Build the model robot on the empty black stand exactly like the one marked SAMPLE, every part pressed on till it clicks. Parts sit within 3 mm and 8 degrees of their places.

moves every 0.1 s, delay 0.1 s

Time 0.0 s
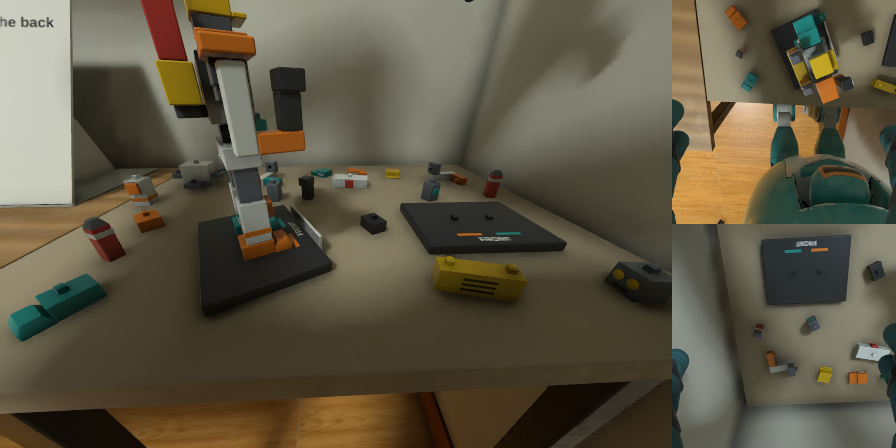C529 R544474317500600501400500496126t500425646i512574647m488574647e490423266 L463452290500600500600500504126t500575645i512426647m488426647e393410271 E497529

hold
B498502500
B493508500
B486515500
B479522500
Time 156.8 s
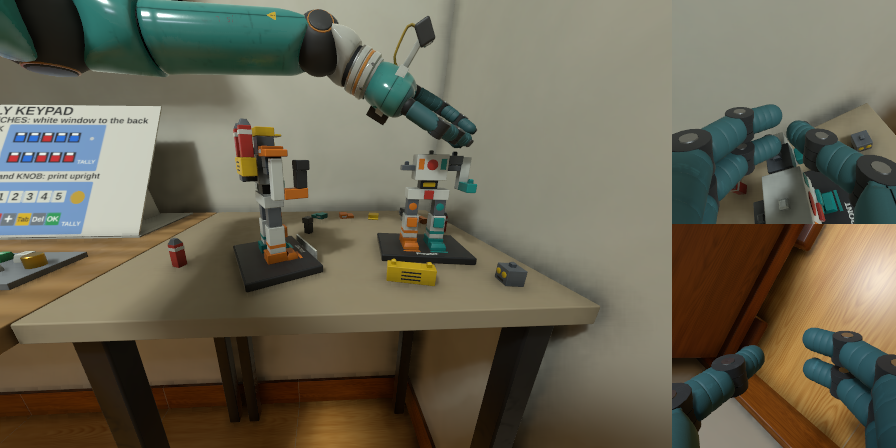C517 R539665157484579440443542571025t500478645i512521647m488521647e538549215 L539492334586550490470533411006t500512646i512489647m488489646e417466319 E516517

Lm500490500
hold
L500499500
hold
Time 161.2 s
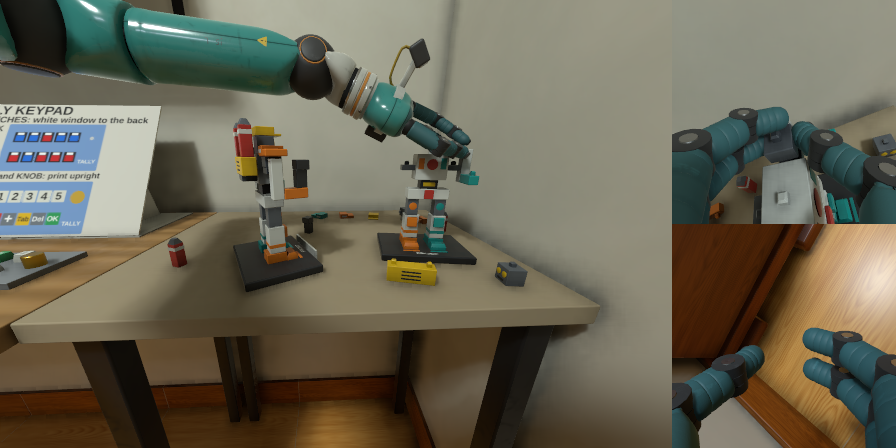C517 R539665157484579440443542571025t500478645i512521647m488521647e538549215 L539496336590543500482539410006t500513645i512495643m488484647e414466318 E516517

L500502500t500489496i500501500m500519492
L500504500
L500506500t500489495
L500506500
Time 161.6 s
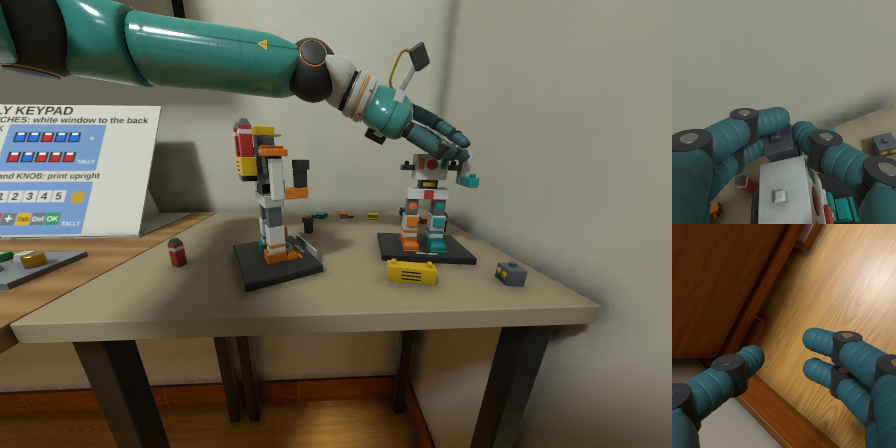C517 R539665157484579440443542571025t500478645i512521647m488521647e538549215 L539498336590543500482539410006t500513645i512495643m488484647e414467318 E516517

L500505500t500490496m500517493
hold
L500501500
hold
Lt500491496i500499500m500518492
hold
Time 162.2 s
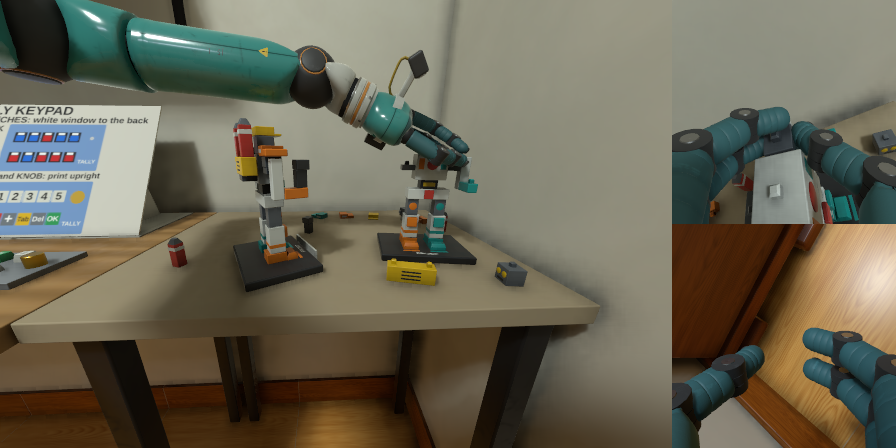C517 R539665157484579440443542571025t500478645i512521647m488521647e538549215 L539499336591542500482539410006t500513645i512495643m488484647e414468318 E516517

Lm500518493
L500500500500501500500i500501500
L500500500500502500500t500489496i500502499m500519492
L500505500500501501500
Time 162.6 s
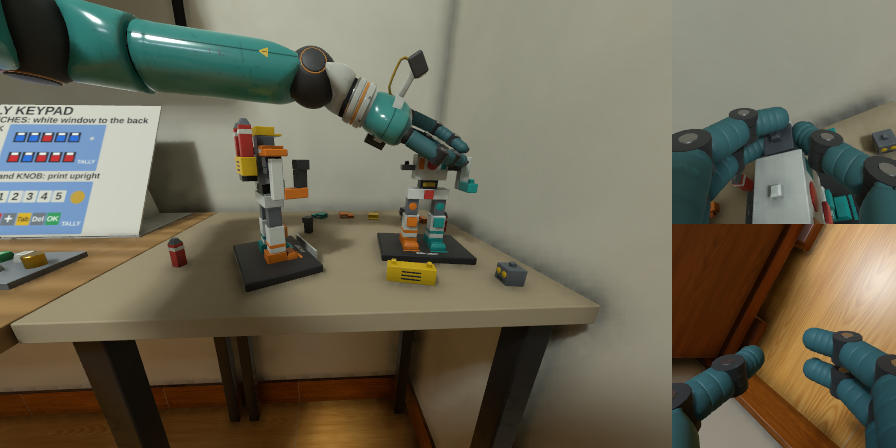C517 R539665157484579440443542571025t500478645i512521647m488521647e538549215 L539499336591542499481539410006t500513645i512495643m488484647e414469318 E516517

L500513500500500503500
L499517500500500503500t500490496m500518493
L498517501i500501500m500517494
L497517501t500489495i500501500m500515495
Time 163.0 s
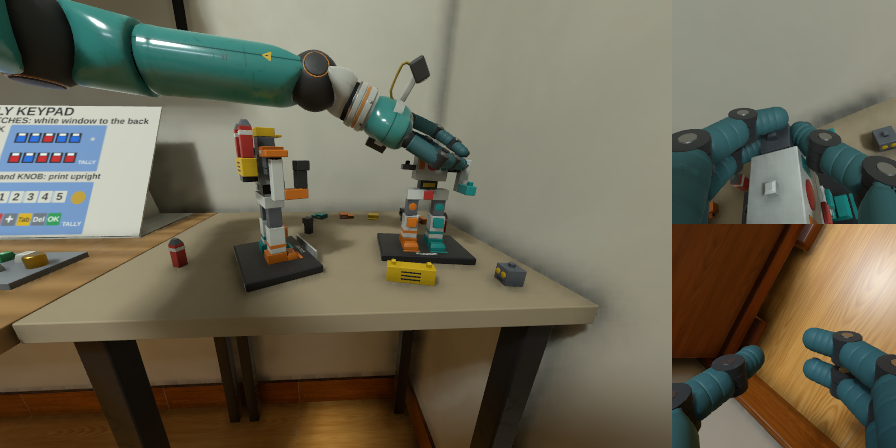C517 R539665157484579440443542571025t500478645i512521647m488521647e538549216 L540501336590543499480540410006t500512644i512494643m488482647e415470319 E516517

hold
L498509501
L498498501499500501500
L499494501499500499500
